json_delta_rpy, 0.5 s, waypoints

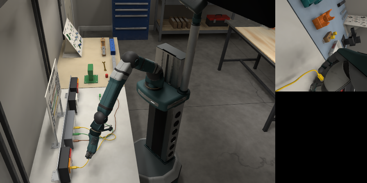R 666 138 111, 21 -40 -89, 63 76 -19, 20, tips 15 23 124, 16 71 125, 6 44 76. Base. Camera 1075 1021 1256, -52 -61 -59, -78 63 4

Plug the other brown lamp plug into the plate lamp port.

{"arm": {"position": {"x": -142.5, "y": -134.0, "z": 0.7}, "rotation": {"roll": 2.0, "pitch": -1.1, "yaw": -14.4}, "thumb": {"thumb_x": 0.4, "thumb_y": 0.5, "thumb_z": -0.3}, "index": {"index_x": 0.6, "index_y": -0.1, "index_z": -0.2}, "middle": {"middle_x": 0.0, "middle_y": -1.0, "middle_z": -1.6}}, "base": {"forward": -0.1, "left": 0.0, "turn_left": 0.0}}
